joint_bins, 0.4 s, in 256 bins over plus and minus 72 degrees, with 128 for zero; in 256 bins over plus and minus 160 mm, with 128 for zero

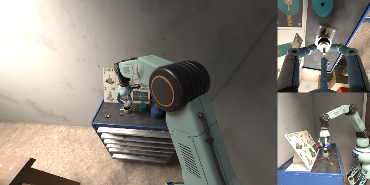R joints -21 28 78 -2 68 -130, 522 196 113, -1 0 -100, -88 48 1, 44, tips 0 -30 147, 26 15 147, -25 15 146. Torso joints 289. Base. Camera 55 194 589, 75 -14 -65, -18 -98 0

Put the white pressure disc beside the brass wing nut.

128 129 131 128 124 128 59 128 133 128 124 125 128 131 125 128 128 128 128 128
